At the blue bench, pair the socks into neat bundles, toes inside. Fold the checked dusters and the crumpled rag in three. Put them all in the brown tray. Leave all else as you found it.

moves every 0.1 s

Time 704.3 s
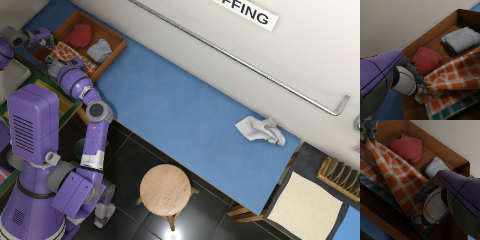C569 R370828439485599499544508590032t515523624i521571626m504570625r487571621e419779362 L340812468504600505443506418000t515462626i521450626m507450626r487454622e277787393

R505501497499500497500
R502501498499500498500
hold
hold
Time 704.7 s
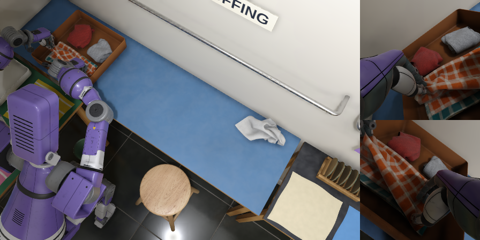C569 R371828438487599498544508590032t515523624i521571626m504570625r487571621e419779362 L340812468504600505443506418000t515462626i521450626m507450626r487454622e277787393

hold
R500500499t500504500i500495500m500496500r500496500
R499500498t500505500i500494500m500495500r500495500
R499501498t500505500i500494500
R499501498t500504500i500494500m500495500r500495500
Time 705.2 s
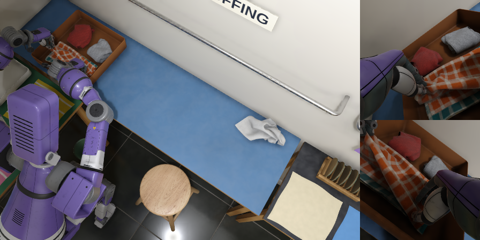C569 R371828438487599498544508590022t515528624i521565626m504566625r487566621e420779362 L340812468504600505443506418000t515462626i521450626m507450625r487454622e277787393

Rt500504500i500494500m500495500r500495500
R499501498t500504500i500494500m500495500r500495500
R499501498t500504500i500494500m500495500r500495500
R499501498t500504500i500494500m500495500r500495500
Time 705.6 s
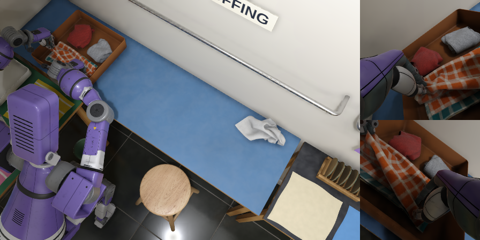C569 R371829437487599498544508590011t515533624i521557626m504559625r487560621e420779362 L340812468504600505443506418000t515462626i521450626m507450625r487454622e277787393

R499500498t500504500i500493499m500495500r500495500
R499500497t500504500i500493499m500495500r500495500
R499500497t500504500i500494499m500495500r500495500e503496498
R498500497t500504500i500495500m500495500r500495500
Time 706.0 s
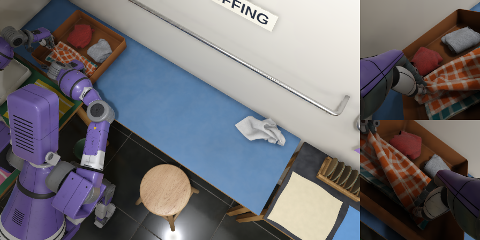C569 R370829436487599498544508590001t515536625i521551625m504553625r487554622e421778362 L340812468504600505443506418000t515462626i521450626m507450625r487454622e277787393

Rt500505500i500496499m500495500r500495500
R499500499t500506500m500495500r500495500
Rt500508500i500498500m500496500r500495500
Rt501517494i499490496m501495498
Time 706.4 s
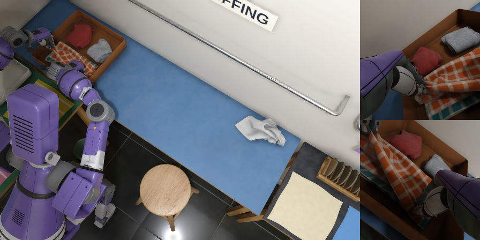C569 R370829436487599498544508590000t515538626i522551626m503548626r487548622e421778362 L340812468504600505443506418000t515462626i521450626m507450625r487454622e277787393

Rt504531486i497482492m501492496
Rt505540477i496474487m502489493
Rt506537479
Rt506529483i496481490
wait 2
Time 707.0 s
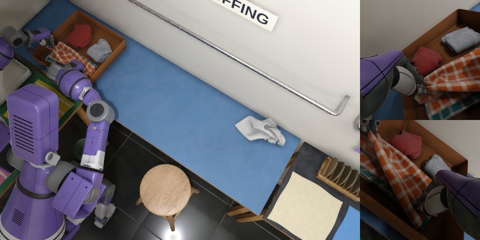C569 R370829436487599498544508590000t513550621i521545624m503546624r487547622e421778362 L340812468504600505443506418000t515462626i521450626m507450625r487454622e277786393

R501496501501500499500
R502491502502500498500
R502488502502500498500
R502488502502501498500
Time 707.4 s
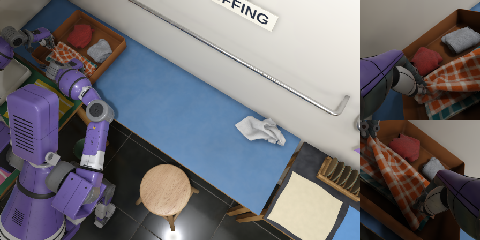C569 R370826436489599500544505590000t513550621i521545624m503546624r487547622e420776362 L340812468504600505443506418000t515462626i521450626m507450625r487454622e277786393

R503489502502501498500t502492503i500506502m501504501r500504500
R503489502502500498500t501491502i501506502m501505501
R503488502502500497500t500492502
R502489502t500498499i501500500m500501500
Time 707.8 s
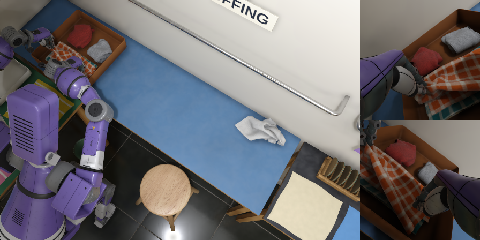C569 R372822437492600502544502590000t513549621i522548625m503549624r487550622e420774362 L340812468504600505443506418000t515462626i521450626m507450625r487454622e277786393

R501494502501500499500t500496500i501501500m500501501
R500498501t499496501i501502501
Rt499496500i501503501m499502501
Rt498496500i502503501m499503501
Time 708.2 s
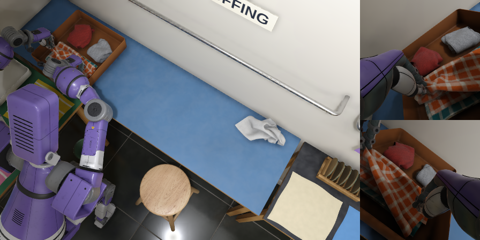C569 R372819438493600503545500589000t514548621i523547625m503548624r487551622e420773361 L340812468504600505443506418000t515462626i521450626m507450625r487454622e277786393

Rt498495500i502503501m499503502
R500499500t498495501i503506502r500501500 L500499500501500500500
R501498499500500501500t497486502i503512503m498511504r500509501 L501496502501501499500
R502495499500501502500t497474503i503523505m498522504r500520501 L503493505502502498500
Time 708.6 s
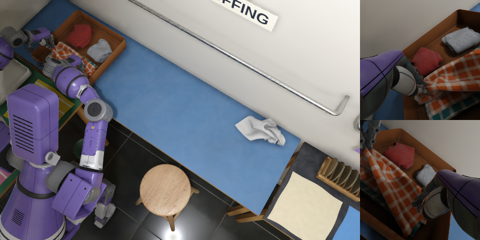C569 R372819437493600503545500590000t513545620i525551626m502551626r487553622e420773361 L340811468504600506443507418000t515462626i521450626m507450625r487454622e277786393

R503493499501501503500t497470502i502527503m499526502r500523500 L506490507503503498500
R503492499501501504500t500479500i500521501m500517500r499516499 L507488509504504498500
R504492498501501504500t501490500i498508498m500510499r501507499 L507487510504504497500
R503492498500501504500t502497501i497505498m501504499r501504500 L507488510503504497500
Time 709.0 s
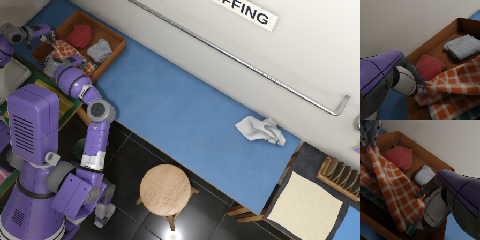C569 R373816437488599505546501589043t511516622i525573630m501575627r487575622e423772361 L343807472508599510439513422000t515462626i521450626m507450625r487454622e279786394

R503491498500502504500t502500501i498505497r501502500 L507489510503504497500
R503492498500502504500t502501501i498504498e506494498 L507489510504504498500
R502492498501502505500m501500499 L507489511505504500500
R502492499502502506500 L508489511506504501500
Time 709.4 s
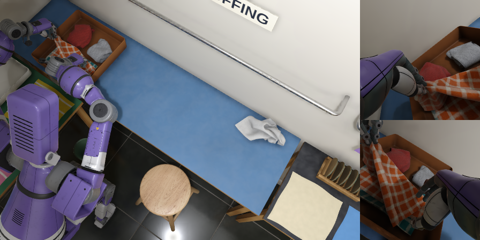C569 R374812436482598506548504588046t513516623i523577626m502577626r488577622e426770360 L346802476511598515435518426000t515462626i521450626m507450625r487454622e282786397

R503493499502502506500i499500499 L509490511507505502500
R503493499502502506500t501501501m501500500 L508491511507505503500
R502494499501503505500 L508492510506504502500
R502495499501502505500t501501501i499500500m501499500 L507493509505503502500
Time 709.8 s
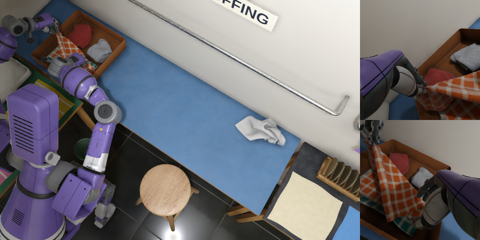C569 R375809436475596509551505586045t514517624i522577625m504577626r488577622e430770359 L349798481509597523430523433000t515462626i521450626m507450625r487454622e287785400

R501496499501502504500 L505495508504503501500
R501497499501501503500t501500500 L504496506503502501500
hold
hold
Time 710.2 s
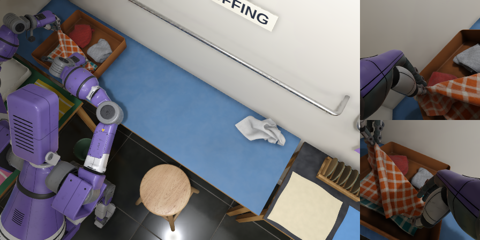C569 R375808436471595511552506585044t515517625i521577625m504576626r488577622e432771358 L351797484509596527428524435000t514462626i521450626m507451625r487454622e289785401

hold
hold
hold
hold
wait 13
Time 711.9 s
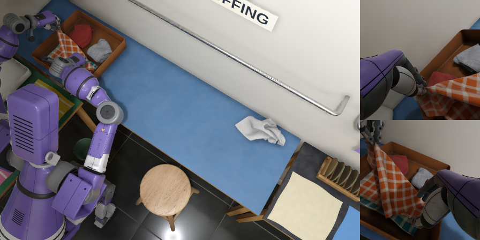C569 R375808436471595511552506585044t515517624i521576625m504576626r488577622e432771358 L351797484508596527428524435000t514462626i521450626m507450625r487454622e289785401

hold
hold
hold
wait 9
R497501502501502502500t500502500i500499500m500499500r500497500
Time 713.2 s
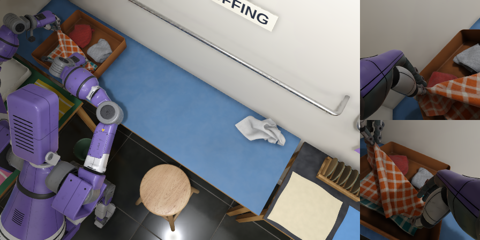C569 R375808436470595511552506585044t515517624i521576625m504576626r488577622e432771358 L351797484508596527428524435000t514462626i521450626m507450625r487454622e289785401

R492502504503505505500t500507499i500496499m500497499
R487504505504507508500t500502500i500498500r500498500
R485506506505509509500t500505499i500497500
R485508507506510510500t501510498i500494499m500496499
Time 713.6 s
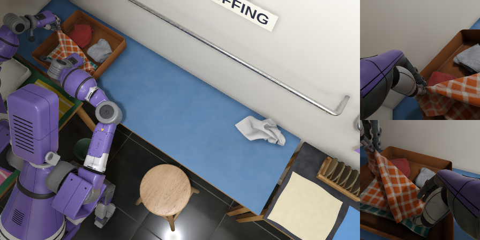C569 R369810438462590520560508579036t515522624i521573625m504573625r488574622e430773359 L351797484508596527428524435000t514462626i521450626m507450625r487454622e289785401

R486510507506510510500t500499500i500499500m500500501
R487511507506509510500
R489511507506509510500i500503501m500502501e495511503
R491512506506510508500e495509502
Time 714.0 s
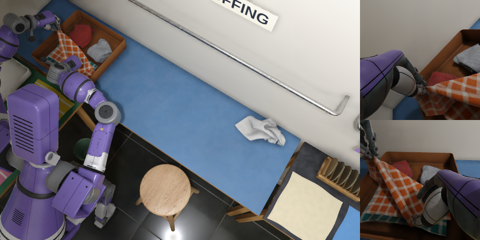C569 R364814442453582533569510571037t515521624i521573625m504573626r488574622e428778361 L351797484508596527428524435000t514462626i521450626m507450625r487454622e289785401

R492512505506509507500e494509502 Le498498499
R494511504505507505500
R496508503504506504500
R498506502 L501500500500501500500
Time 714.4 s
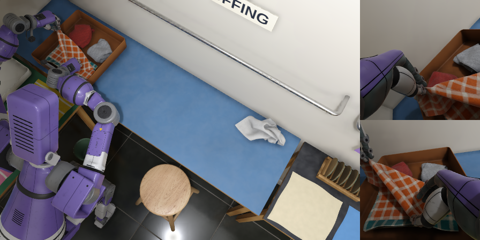C569 R361818444452576544575511565038t515520624i521573625m504574626r488574622e426782361 L351797484508596527428524435000t514462626i521450626m507450625r487454622e289784401

hold
R500500500 L500500500
hold
hold
hold
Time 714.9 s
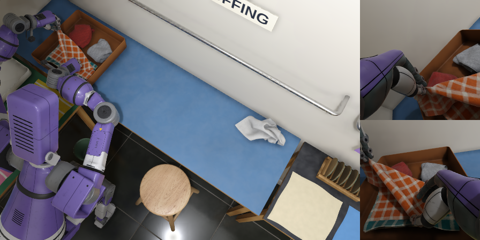C569 R361818444452576544576511565038t515520624i521573625m504574626r488574622e426782362 L351797484509596527427524436000t514462626i521450626m507450625r487454622e289784401

hold
hold
hold
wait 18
R498504502
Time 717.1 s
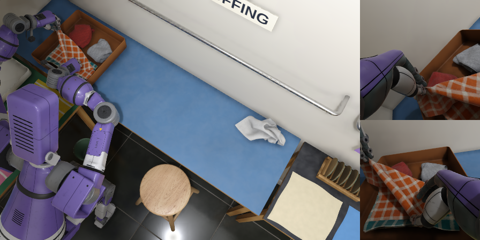C569 R361818444452576544576511565038t515520624i521573625m504574626r488574622e426782362 L351797484509596527427524436000t514462626i521450626m507450625r487454622e289784401

R496508504
R494510505
R494509505
R494508505
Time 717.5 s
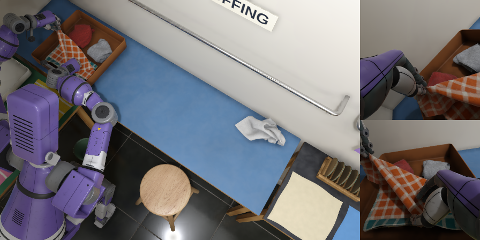C569 R360821446452576544576511565038t515520624i521573625m504574626r488574622e423784362 L351797484509596527427524436000t514462626i521450626m507450625r487454622e289784401

R494509505
R495509505
R495508505
R496505503
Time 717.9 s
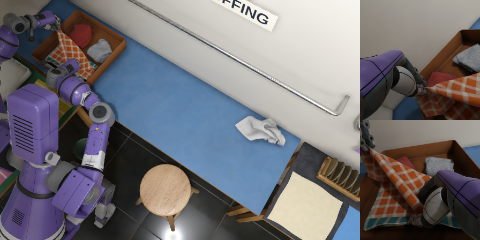C569 R358824448452576543576511565038t515520624i521573625m504574626r488574622e420787363 L351797484509596527427524436000t514462626i521450626m507450625r487454622e289784401

hold
hold
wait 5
Rt500501500i500499500m500498500r500499500
Rt500505500i500495500m500494500r500495500
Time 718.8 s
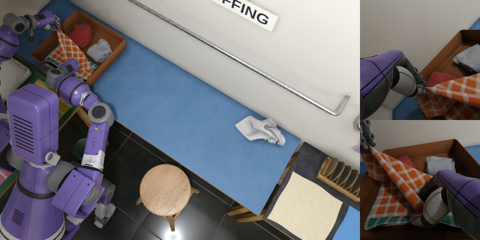C569 R357825448452576544576511565037t515521624i521573625m504573626r488574622e419787363 L351797484509596527427524436000t514462626i521450626m507450625r487454622e289784401

Ri500495500
Ri500495500m500494500r500495500
Rt500503501i500494500m500494500r500495500
Rt500503501i500495500m500494500r500495500
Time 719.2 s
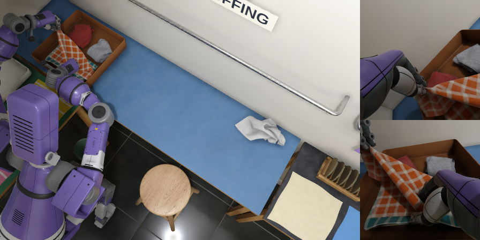C569 R357825448452576544576511565024t515526625i521565626m504565626r488567622e419787363 L351797484509596527427524436000t514462626i521450626m507450625r487454622e289784401

Rt500504500i500494500m500494500r500495500
Rt500506500i500494500m500494500r500495500
Rt500506500i500494500m500494500r500495500
Rt500506500i500494500m500494500r500495500
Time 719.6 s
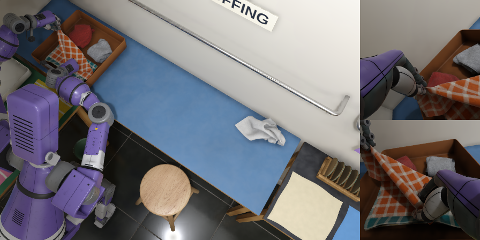C569 R357825448452576544576511565011t515532625i521558626m504557626r488561622e419787363 L351797484509596527427524436000t513462626i521450626m507450625r487454622e289784401

Rt500506500i500494500m500494500r500495500
Rt500506499i500494499m500494499r500495500
Rt500506499i500493499m500494499r500494500
Rt500506499i500494499m500494499r500494500
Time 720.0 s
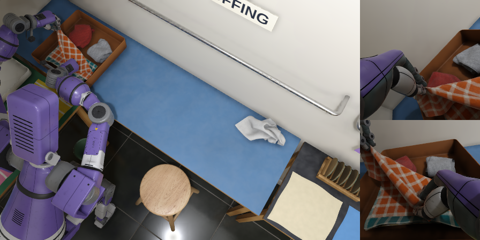C569 R357825448452576544576511565000t515538624i521552625m504551625r488555622e419787363 L351797484509596527427524436000t513462626i521450626m507450625r487454622e289784401

Rt500504500r500494500
Rt500506500i500495499r500494500
Rt501511496i499493497m500496498
Rt503526489i498484494m501492496
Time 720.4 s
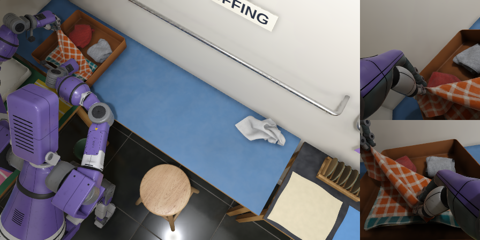C569 R357825448452576544576511565000t515538625i521551626m504549626r488548622e419787363 L351797484509596527427524436000t513462626i521450626m507450625r487454622e289784401

Rt505538479i497477488m501487493
Rt505539479i497476488
hold
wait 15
R502497500500499498500
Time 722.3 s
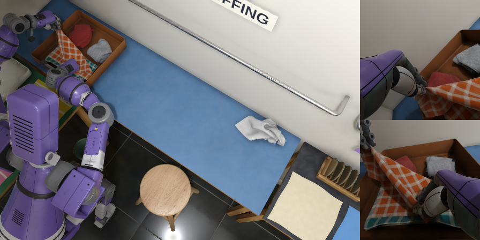C569 R357825448452576544576511565000t516539625i522550626m506549626r488547622e419787363 L351797484509596527427524436000t513462626i521450626m507450625r487454622e289784401

R504494500499499497500
R506490500499499495500
R507488500498498493500e500485499
R508487500498498493500
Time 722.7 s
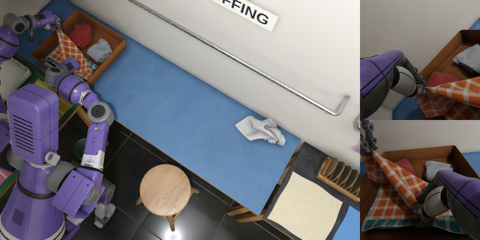C569 R359822448456580541575507566000t516539625i522550626m506549626r488547622e419783363 L351797484509596527427524436000t513462626i521450626m507450625r487454622e289784401

R508487500498498493500
R508488501498498493500
R507489500498498494500
R505491500499499495500
